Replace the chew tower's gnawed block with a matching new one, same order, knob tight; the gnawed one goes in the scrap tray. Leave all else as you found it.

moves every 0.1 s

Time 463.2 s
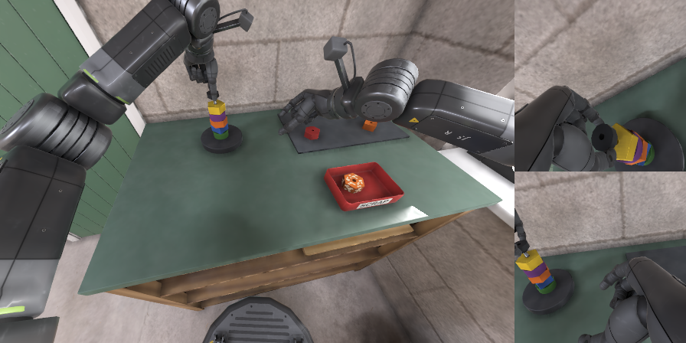C549 R518567349430571509512499599044t515506625i515587625m506544574r490540566l478539560e614546277 L467561378500600500535500406018t515476624i515431625m506455563r490457556l478458551e424545304 E502539

L500503499
L500504498
L499504499
L499504499
L499504499
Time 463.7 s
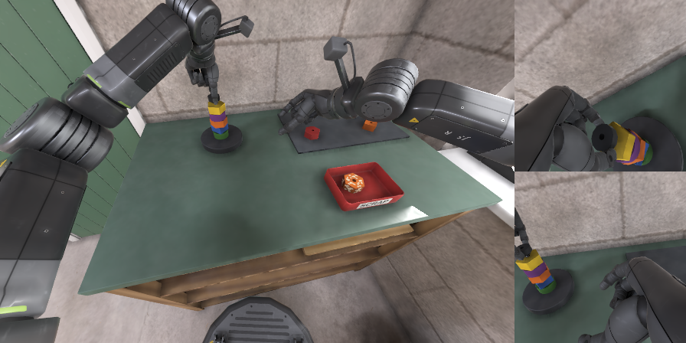C549 R518567349430571509512499599044t515506625i515587625m506544574r490540566l478539560e614546277 L468564378500600500535500406018t515476624i515431625m506455563r490457556l478458551e423547304 E502539

L499504499
L499499499
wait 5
Lt500489498i501510498
L499499498t500495499i501505499
L499498498t500501500i500499500
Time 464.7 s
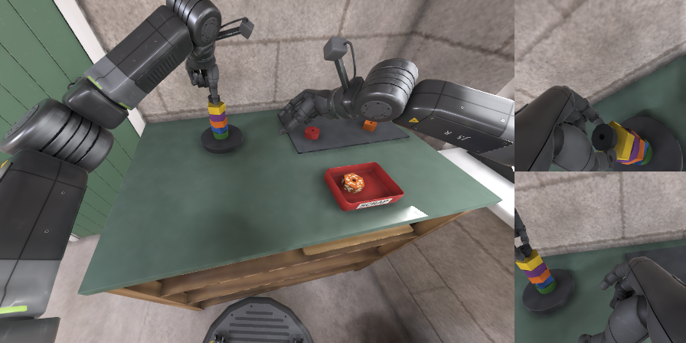C549 R518567349430571509512499599044t515506625i515587625m506544574r490540566l478539560e614546277 L468564378500600500535500406019t515476624i515431625m506455563r490457556l478458551e423547304 E502539

L499498497
L500498496t500502500i500499500
L501499494t500502500i500499500
L503499492t500504500i500498500
L510499493t500506500i500495500m500501505r500501502l500501503
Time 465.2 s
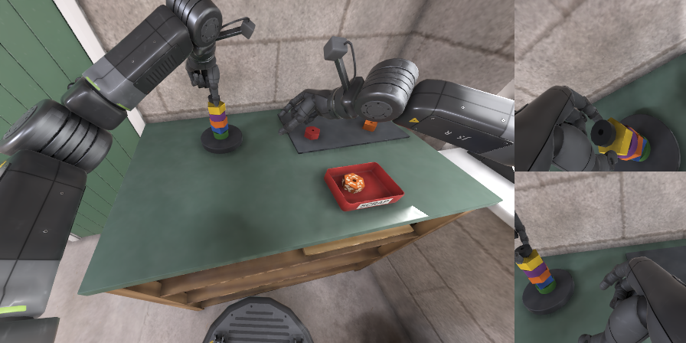C549 R518567349430571509512499599044t515506625i515587625m506544574r490540566l478539560e614546277 L469564376500600500535500406027t515480624i515423626m506455563r490457556l478458551e422547304 E502539

L518499492499500500500i500497499m500501506r500502506
L520499488m500500506r500501505l501502506
L515499482m500500506
L506499478i501507500m500501505r500502503l500500503
L495499477i500509500r500502504l500500502
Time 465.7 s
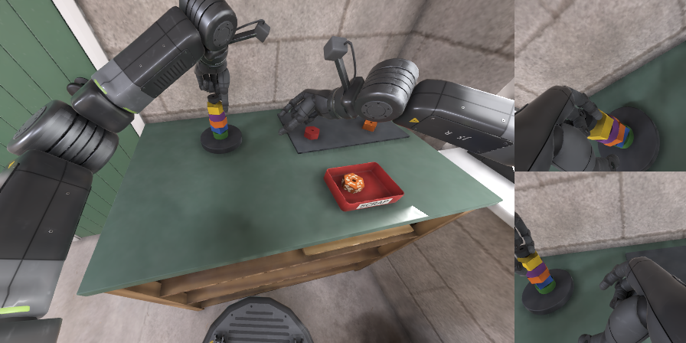C549 R518567349430571509512499599044t515506625i515587625m506544574r490540566l478539560e614546277 L475564368500600500534500406032t515484624i517418625m506456573r490460563l478460558e424548304 E502539

L485498482i499508500m500500502
L478499489i498505500
L476500500i498501500r500499501l501500501
L478501509i498498500r500499501
L486500516i498496500
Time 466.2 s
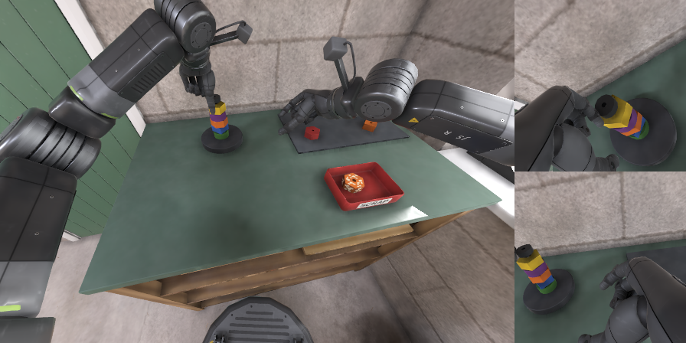C549 R518567349430571509512499599044t515506625i515587625m506544574r490540566l478539560e614547278 L466564368500600500535500406027t515484624i515429624m506456574r490460566l479461559e417550303 E502539

L494500520i499493501e505495501
L505499519i499492501
L513499516i500493501
L520498508i501495500
L523498499i502499500
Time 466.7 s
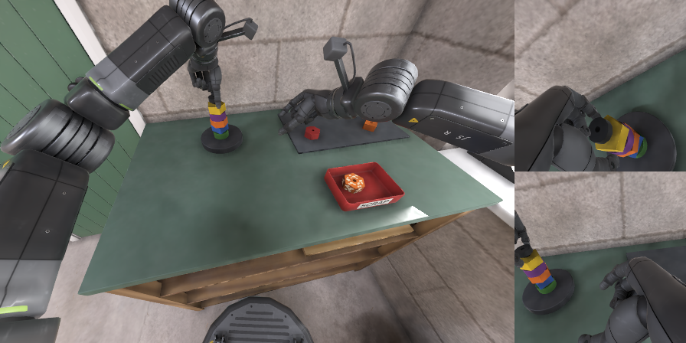C549 R518567349430571509512500599044t515506625i515587625m506544574r490540566l478539560e614546277 L471564375500600499535499406033t515484624i514417625m506456574r490460566l479461560e423547304 E502539

L519498489i501501500
L513499482i501504500
L503499479i501506500
L494499478i500509500
L485499482i499509500
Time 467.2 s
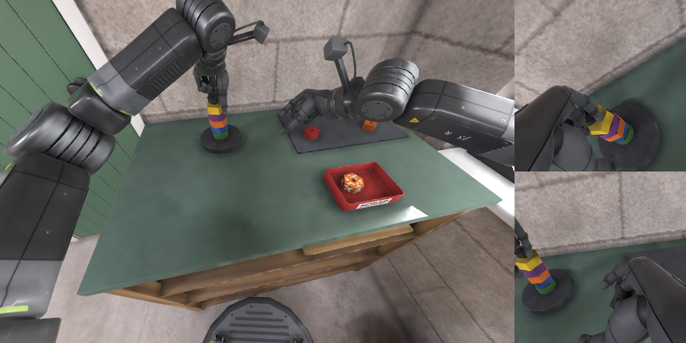C549 R518567349430571509512499599044t515506625i515587625m506544574r490540566l478539560e614546277 L474564366500600500534500406030t515484624i517422626m506456574r490460566l479461560e422548304 E502539

L478499489i498505500
L475500499i498501500
L477500508i498498500
L485500516i498496500
L494500520i499493500
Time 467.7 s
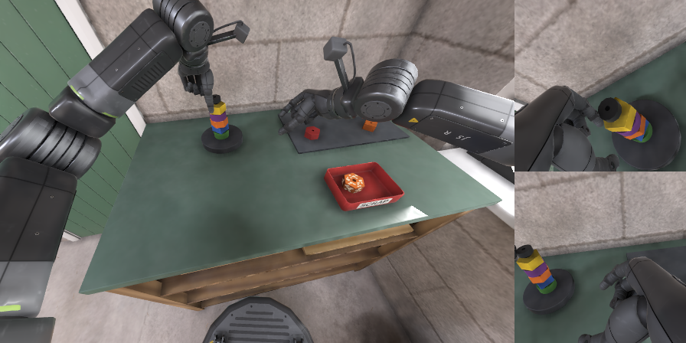C549 R518567349430571509512499599044t515506625i515587625m506544574r490540566l478539560e615547278 L465564370500600499535499406027t515484624i514428625m507456574r490460566l479461560e417550303 E502539

L505500520i499492500e514494504
L513499516i500493500
L520498508i501496500
L522498499
L518498490i501502500
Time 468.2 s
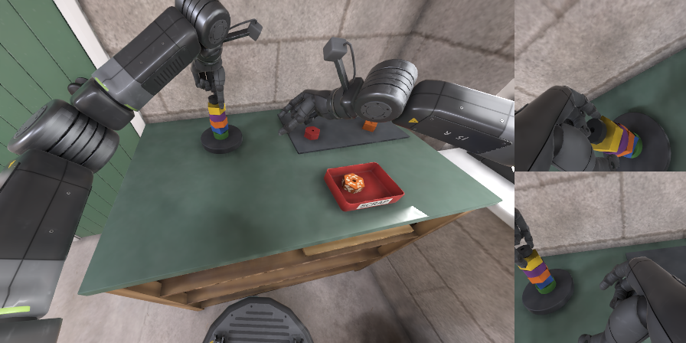C549 R518567349430571509512499599044t515506625i515587625m506544574r490540566l478539560e614546277 L473565374500600499535499406033t515484624i514416625m506456574r490460566l479461560e425547305 E502539

L513498482i501505500
L504499478i501506500
L495499477i500509500
L484499482i499508500
L477499489i498505500
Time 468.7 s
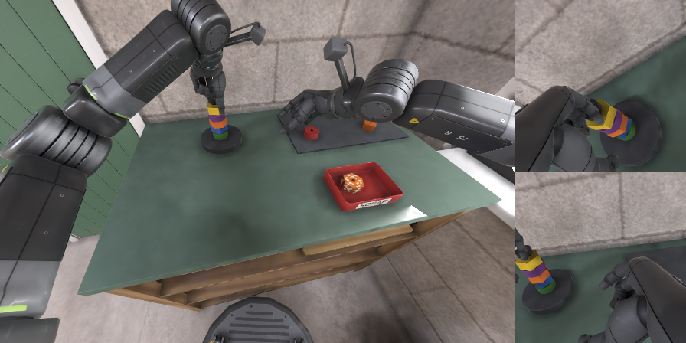C549 R518567349430571509512499599044t515506625i515587625m506544574r490540566l478539560e614547278 L472564365500600500534500406029t515484624i516425625m506456574r490460566l479461560e421549304 E502539

L475500500
L478501509i498498500e489499496
L486500516i499496500
L493500520i499493500
L505500519i500492500
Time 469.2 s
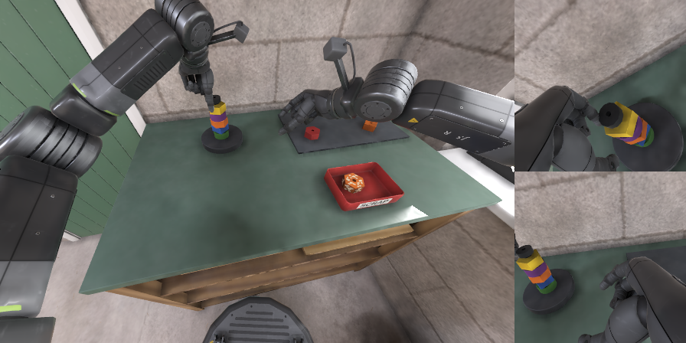C549 R518567349430571509512499599044t515506625i515587625m506544574r490540566l478539560e615547278 L465565372500600499535499406029t515484624i514425625m507456574r490460566l479461560e418549303 E502539

L512499516i500493500
L511498509
Li501499501
Li501501500
Li501503500
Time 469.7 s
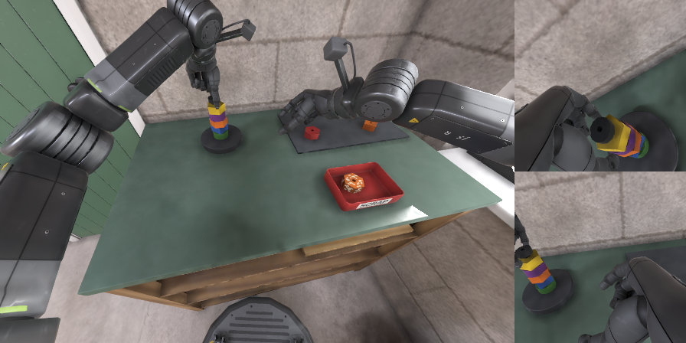C549 R518567349430571509512499599044t515506625i515587625m506544574r490540566l478539560e614546278 L468565375500600499535500406032t515484624i515419625m506456574r490460566l479461560e422548304 E502539

hold
Li500503500
L505499498i500503500
L513499497i500503500
L518499493
